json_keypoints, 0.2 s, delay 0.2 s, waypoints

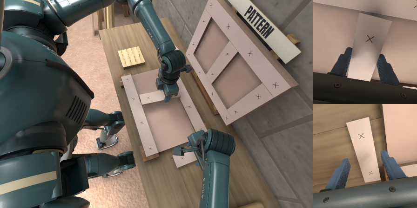R 436 -252 73, 0 1 -100, 0 100 1, 61. L 421 19 71, -4 0 -100, -7 -100 0, 49. Base. Camera 252 -264 646, 19 39 -90, 94 -34 5
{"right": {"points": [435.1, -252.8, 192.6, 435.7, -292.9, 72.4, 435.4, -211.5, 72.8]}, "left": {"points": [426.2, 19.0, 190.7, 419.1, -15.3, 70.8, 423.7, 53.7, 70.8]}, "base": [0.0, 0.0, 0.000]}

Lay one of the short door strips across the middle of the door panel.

{"right": {"points": [435.1, -252.4, 192.7, 435.4, -292.3, 72.4, 435.6, -210.8, 73.0]}, "left": {"points": [427.1, 0.1, 179.9, 416.8, -29.3, 60.4, 417.1, 29.1, 60.2]}, "base": [0.4, -0.1, 0.000]}
